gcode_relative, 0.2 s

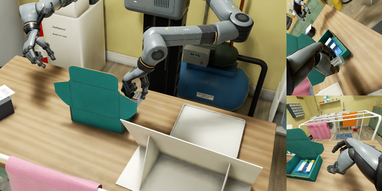R 582 -271 190, 7 70 -71, 99 -11 -1, 31, tips 17 14 123, 26 79 125, 6 44 75, -13 40 67. L 580 118 140, 14 25 -96, 0 97 25, 26, tips 17 -28 123, 26 -70 125, 6 -71 124, -13 -42 57. Base. Camera 1551 480 1001, -73 -26 -64, -36 93 3

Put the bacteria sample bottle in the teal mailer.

T1 G91 G1 X0.0 Y0.0 Z0.0 A0.0 B0.0 C0.0 S31.6
T2 G91 G1 X8.3 Y-43.1 Z-3.5 A0.0 B0.0 C0.9 S11.5
